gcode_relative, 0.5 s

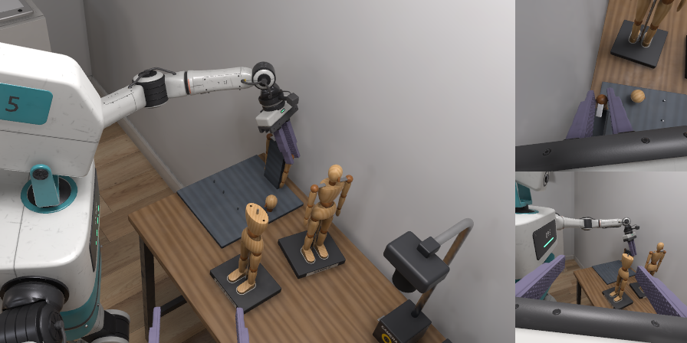R 335 -264 444, 6 98 -21, 100 -6 -3, 128. L 652 376 167, 38 -33 -87, -68 -73 -2, 22. Base. Camera 270 -758 1346, 17 67 -73, 99 -13 11

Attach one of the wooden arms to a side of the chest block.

T2 G91 G1 X0.7 Y-1.1 Z13.1 A0.0 B0.0 C0.0 S15.2
